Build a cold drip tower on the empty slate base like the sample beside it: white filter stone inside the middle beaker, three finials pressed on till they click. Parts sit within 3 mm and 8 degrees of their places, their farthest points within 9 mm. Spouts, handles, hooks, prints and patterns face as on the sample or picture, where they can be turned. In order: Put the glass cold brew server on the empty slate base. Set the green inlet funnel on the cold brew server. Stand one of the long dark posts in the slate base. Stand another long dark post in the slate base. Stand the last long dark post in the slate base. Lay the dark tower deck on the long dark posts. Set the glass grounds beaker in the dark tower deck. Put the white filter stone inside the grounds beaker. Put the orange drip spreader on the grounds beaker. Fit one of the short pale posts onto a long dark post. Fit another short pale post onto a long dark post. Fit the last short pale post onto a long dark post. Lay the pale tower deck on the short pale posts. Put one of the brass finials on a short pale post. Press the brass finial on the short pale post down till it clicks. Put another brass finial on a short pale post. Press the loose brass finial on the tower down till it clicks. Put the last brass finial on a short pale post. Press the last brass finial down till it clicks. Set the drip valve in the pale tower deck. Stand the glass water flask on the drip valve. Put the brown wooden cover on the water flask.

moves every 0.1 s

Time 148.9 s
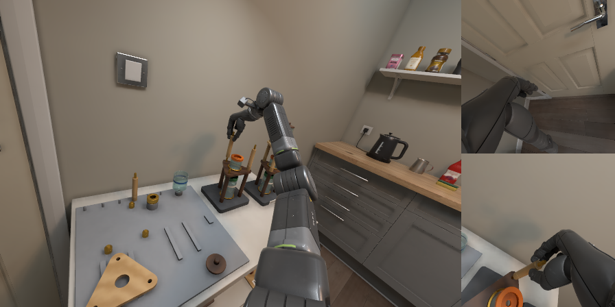C522 R515552429494600507440491579010t515533624i521559627m504558627r490541566l478539560e558552351 L390526251500600500592500461096t515512623i521394624m504394625r487393622l472396602e412530182 E432517

R500503499
R500503499
R501504498
R501504498
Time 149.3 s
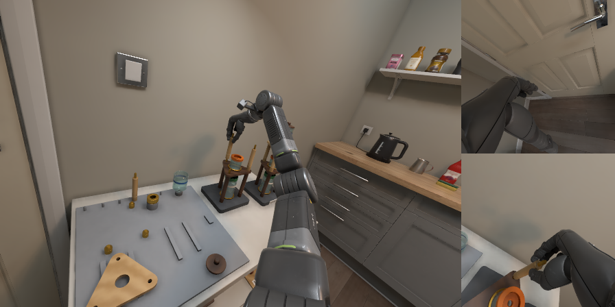C522 R515553429494600507439491579010t515533624i521559627m504558627r490541566l478539560e559553351 L390526251500600500592500461096t515512623i521394624m504394625r487393622l472396602e412530182 E432517

R501498499
hold
Rt499502500
Rt499503500
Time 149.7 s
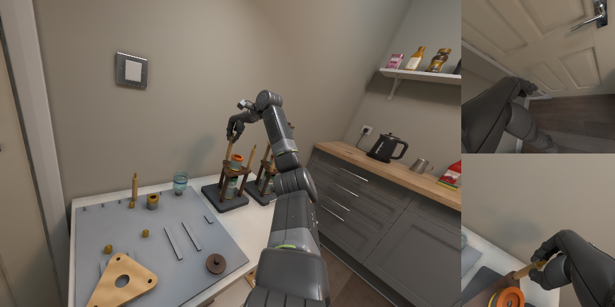C522 R515553429494600507439491579011t515532625i521558627m504557627r490541566l478539560e559553351 L390527251500600500592500461096t515512623i521394624m504394625r487393622l472396602e412530182 E432517

Rt499504500
Rt499507499
Rt500508498i500497499
Rt500504499i500499499m500498499
Rt500499500i500501500m500501500
Rt500498500
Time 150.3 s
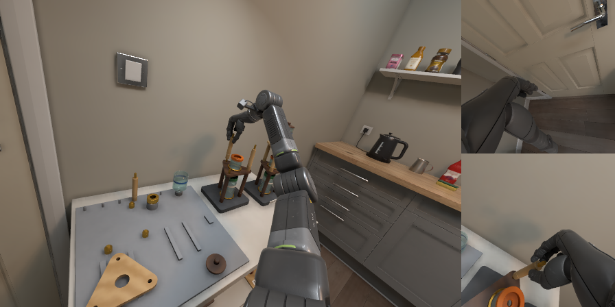C522 R515553429494600507439491579013t515531625i521559627m504558627r490541566l478539560e558553351 L390526251500600500592500461096t515512623i521394624m504394625r487393622l472396602e412530182 E432517

Rt500497500i499501500m500502500
Rt500497500i499502500m500502500
Rt500496500i499504500m499504500
Ri501507499m501506499
Rt500500499i502505499
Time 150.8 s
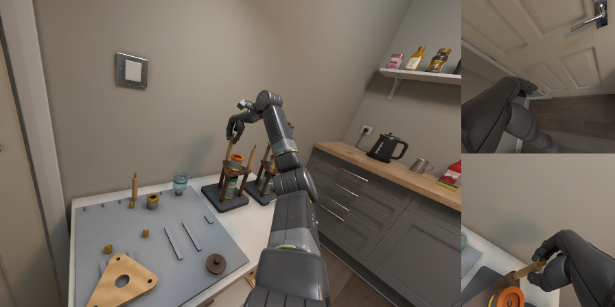C522 R515553429494600507439491579021t515526625i521563626m503563627r490541566l478539560e559553351 L390526251500600500592500461096t515512623i521394624m504394625r487393622l472396602e412530182 E432517

Rt500502499i503502499m502502498
Rt500503499m502500499
R501495499499500499500i501499500
R501490499497500498500
